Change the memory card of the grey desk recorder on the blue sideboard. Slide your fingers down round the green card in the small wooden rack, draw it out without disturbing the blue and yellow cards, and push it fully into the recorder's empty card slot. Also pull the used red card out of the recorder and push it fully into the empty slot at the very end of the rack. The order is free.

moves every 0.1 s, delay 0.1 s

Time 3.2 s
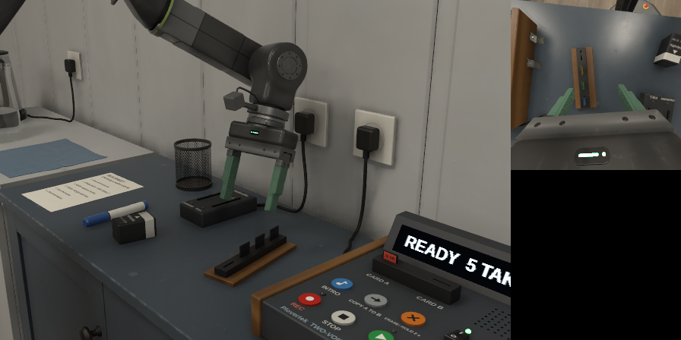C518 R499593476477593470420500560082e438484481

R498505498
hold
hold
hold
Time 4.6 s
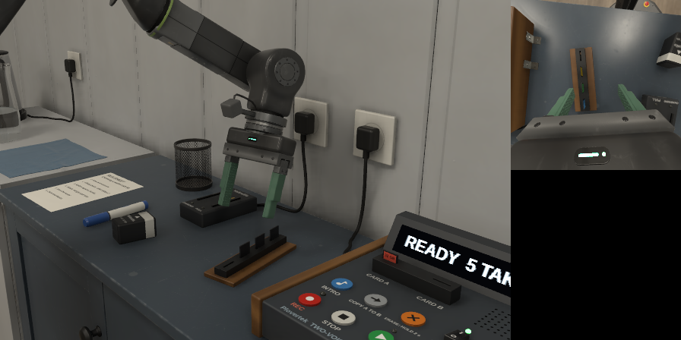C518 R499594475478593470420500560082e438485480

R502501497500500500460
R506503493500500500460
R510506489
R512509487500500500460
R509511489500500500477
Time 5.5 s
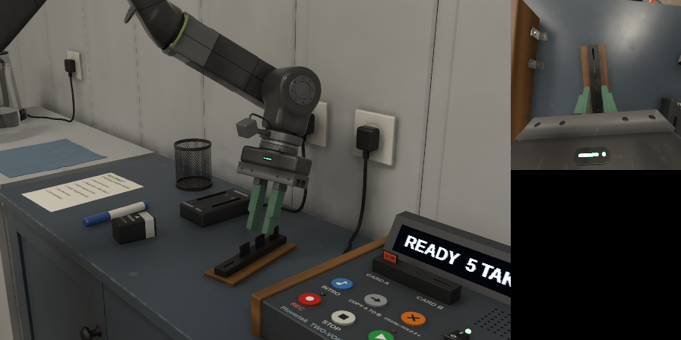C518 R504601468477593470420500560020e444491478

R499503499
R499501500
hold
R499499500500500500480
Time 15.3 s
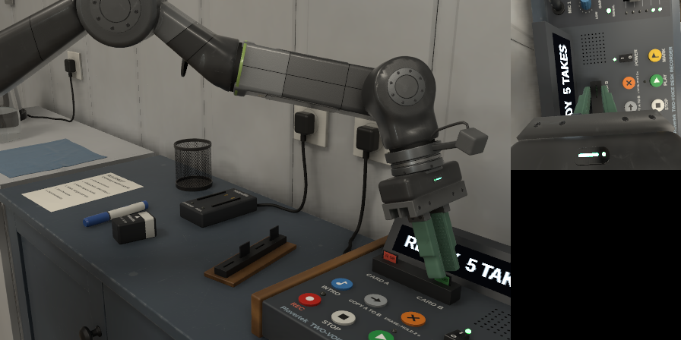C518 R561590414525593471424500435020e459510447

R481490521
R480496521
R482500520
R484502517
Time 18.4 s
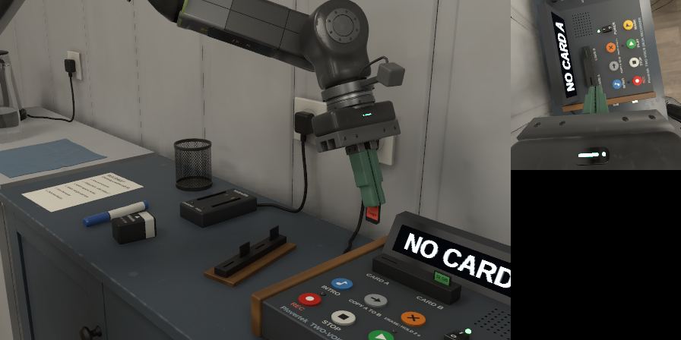C518 R541574431522592468417501444001e444485456

R477500508500520500500
R473501511500520501500
R471502512500520501500
R470503511500520500500
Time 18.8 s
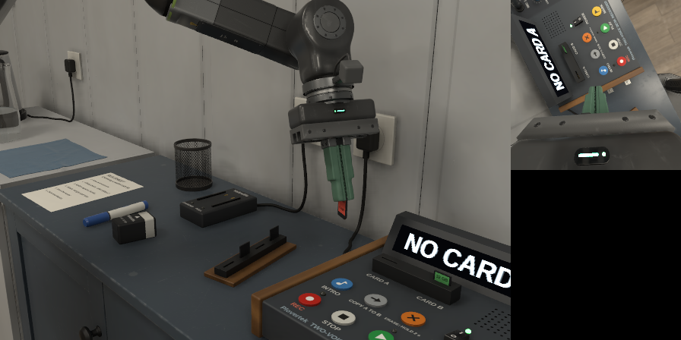C518 R531574435511592463404500472001e441482460

R470502512500519500500
R470502512500519501500
R471503512500520501500
R471502512500520500500
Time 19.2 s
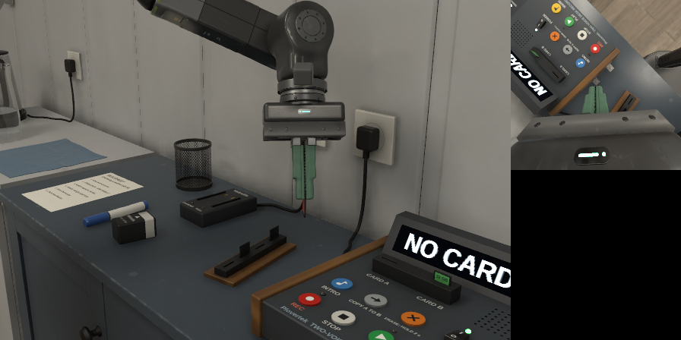C518 R520576440501592461400500497001e438478463

R471502512500520500500
R472503512500520500500
R475504511500520501500
R479505509500520501500
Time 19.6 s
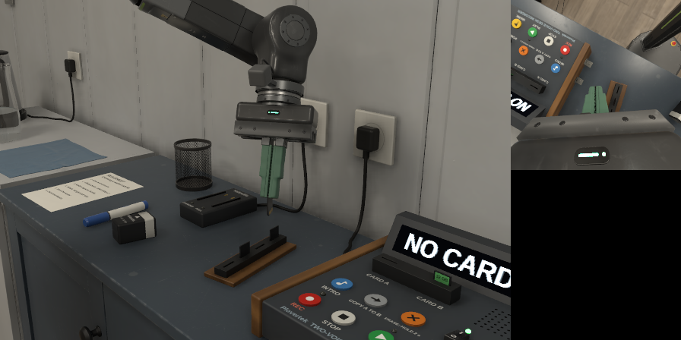C518 R506577445488592463405501531001e435476465

R482506508500520500500
R483507507500518500500
R481515508500513500500
R478524509500508500500
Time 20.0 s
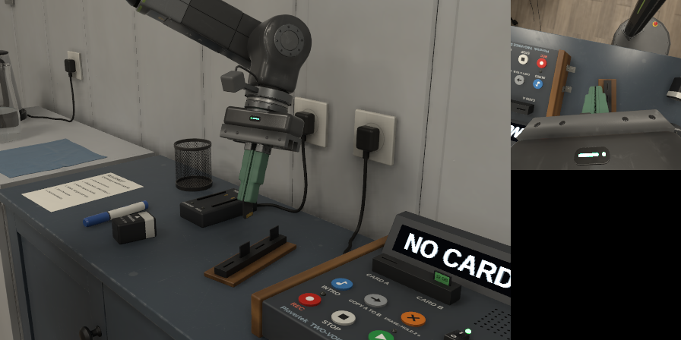C518 R499581449478592467417501556001e434476466

R482529508
R489531505501501500500
R494528503
R497522501
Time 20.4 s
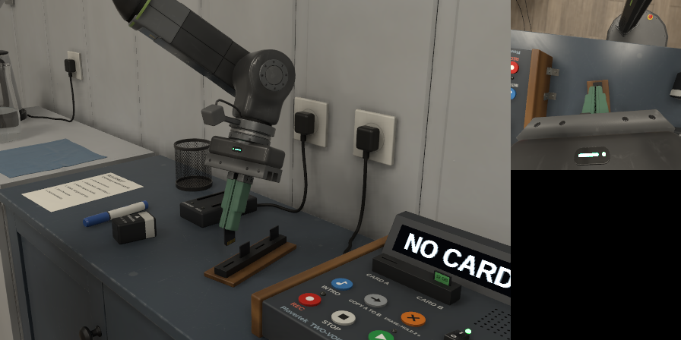C518 R492594452477592469420500561001e436478468

R499514500
R499509500
hold
R499500500
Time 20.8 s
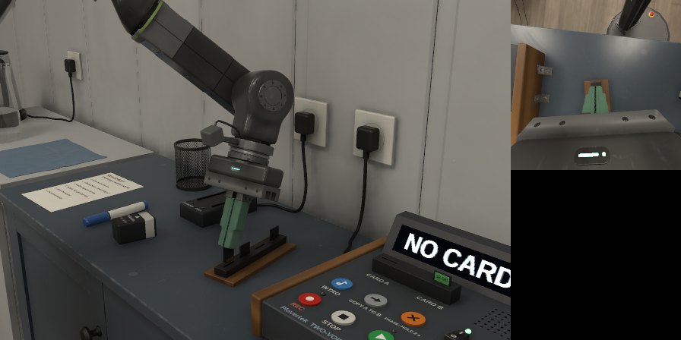C518 R492600452476592469420500561001e439481469

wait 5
R499500500
R499501499
R499502499
R499502499
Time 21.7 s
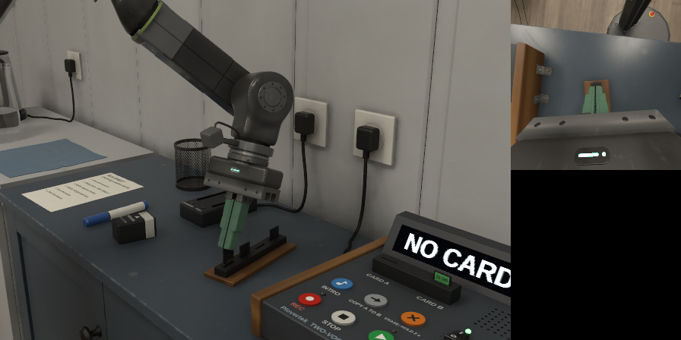C518 R492600452477592469420500560001e439482469

R500502499
hold
hold
R499501501
R498501501
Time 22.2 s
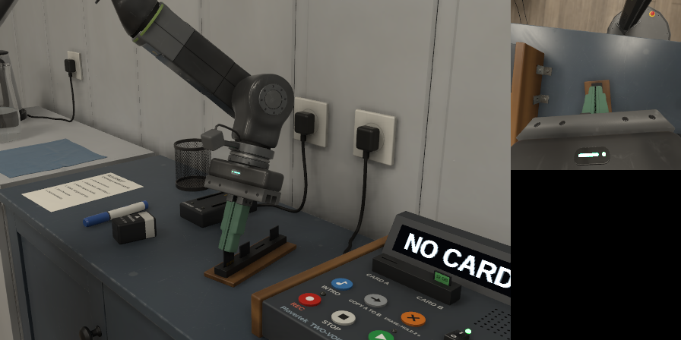C518 R492601452477592469420500560001e440482469

R498501502
R498502502
R499503501
R499505501
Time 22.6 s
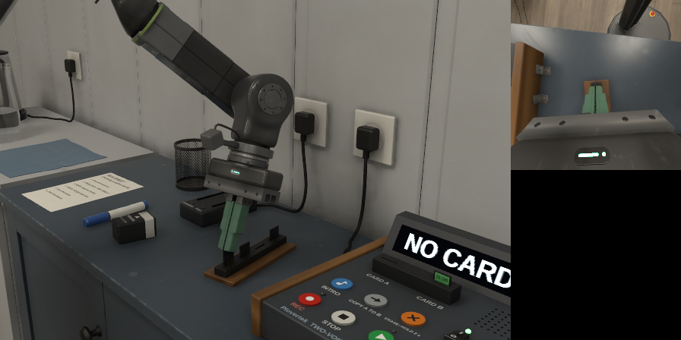C518 R492601452477592469420500560001e440482469

R500507501
R499500500
R499495500
hold
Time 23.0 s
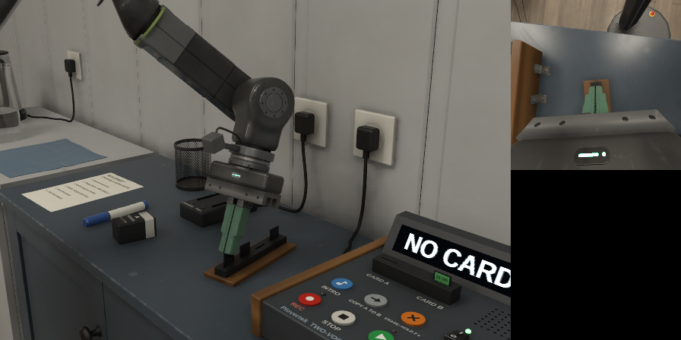C518 R492601452477592469420500560001e440483470

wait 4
R499498499
R499499498
hold
R499501499
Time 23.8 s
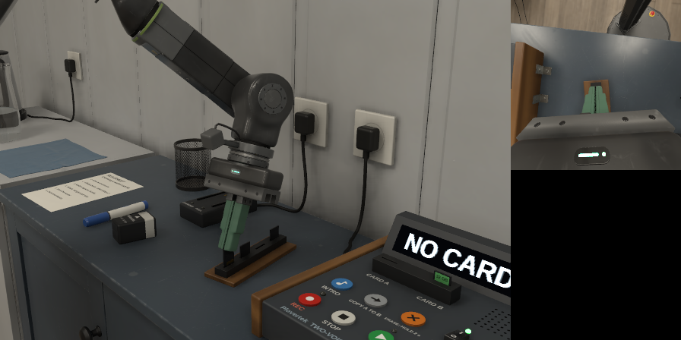C518 R492601452477592469420500560001e440482469

R500501499
hold
R499501500
R498502501
R497502502
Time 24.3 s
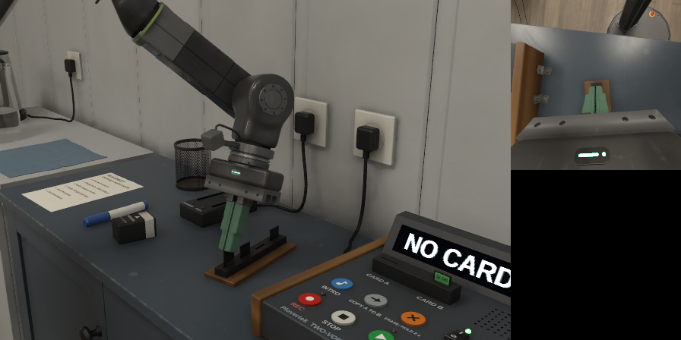C518 R492601452477592469420500560001e440482469

hold
R499503502
R500503501
R500504500
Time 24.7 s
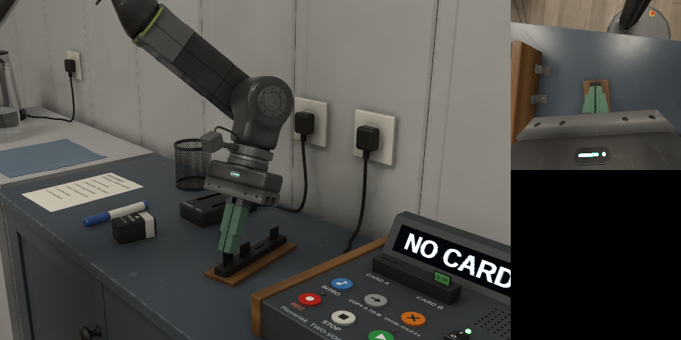C518 R492602452477592469420500560001e440483470

R500504500
R500504500
R499505500
R499505499
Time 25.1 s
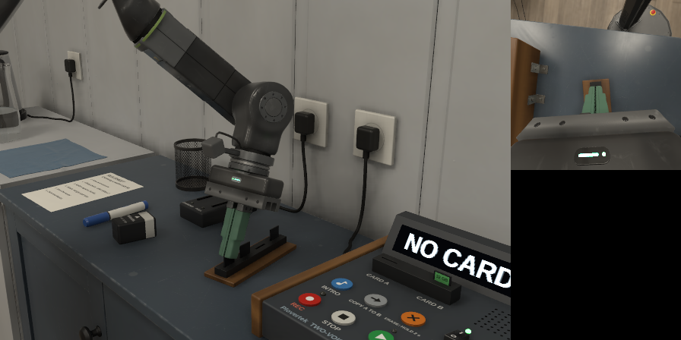C518 R492604452477592469420500560001e441484470

R499499500
hold
hold
hold
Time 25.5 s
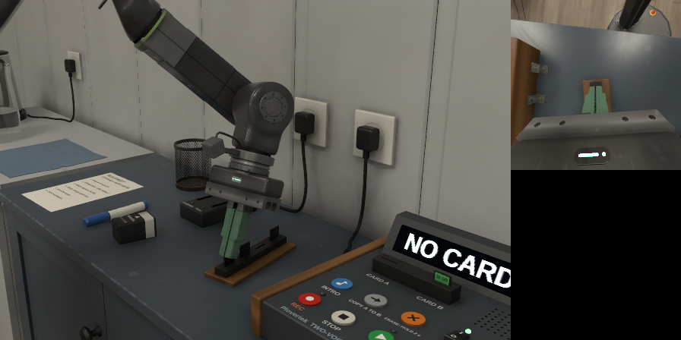C518 R492604452477592469420500560001e441484470

hold
hold
R499500500500500500519
hold
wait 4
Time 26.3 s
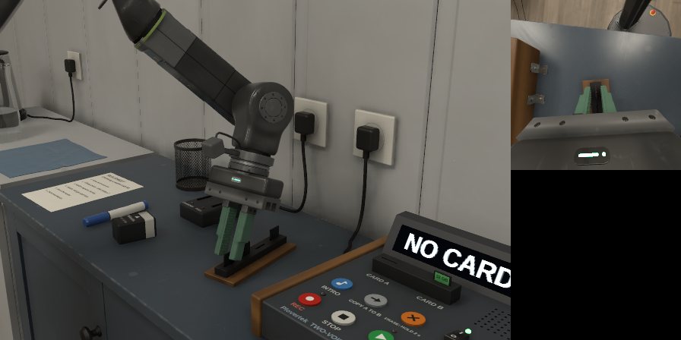C518 R492604452476592469420500560020e441484470

R499498499
R499494499
R499488500500500500540
R499477500500500499540
